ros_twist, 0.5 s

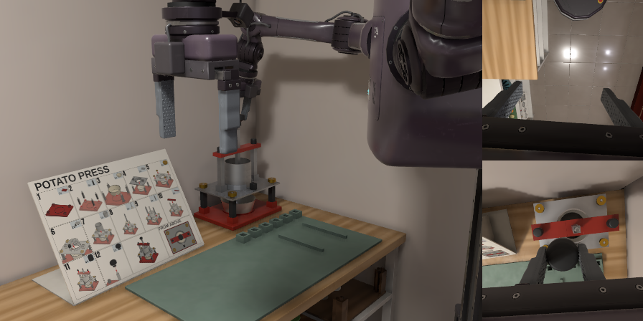R 468 -654 338, 20 -13 -97, -60 -80 -1, 41. L 377 277 483, 0 0 -100, -78 62 0, 110. Base. Camera 232 876 615, 14 -96 -26, -99 -14 -1

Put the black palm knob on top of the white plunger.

right_twist: {linear: {x: -0.001, y: -0.015, z: 0.012}, angular: {x: -0.01, y: -0.02, z: 0.05}}
right_gripper: {position: 0.032}
left_twist: {linear: {x: 0.000, y: 0.000, z: 0.000}, angular: {x: 0.00, y: 0.00, z: 0.00}}
left_gripper: {position: 0.110}
cmd_vel: {linear: {x: 0.000, y: 0.000}, angular: {z: 0.000}}
